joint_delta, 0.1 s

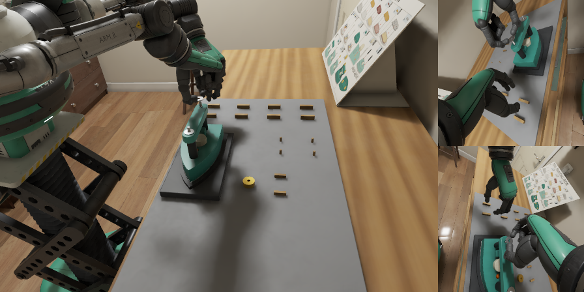R joints 112 32 -96 110 90 -51 21, 448 59 141, 0 1 -100, 49 87 1, 6, tips 17 31 107, 18 60 109, 7 45 64, -10 42 58, -22 41 52. L joints 101 82 -93 129 90 -53 1, 425 198 92, 0 0 -100, -68 73 0, 37, tips 15 -21 125, 23 -73 125, 6 -73 125, -10 -40 66, -22 -39 59. Torso joints 229. Base. Camera 615 -492 442, -19 78 -60, 98 18 -9

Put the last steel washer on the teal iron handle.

R498499499498499501499494t500504498i501495497m500500500r500500500l501500500 Lt500500500m500500500r500500500l500500500 B500500500
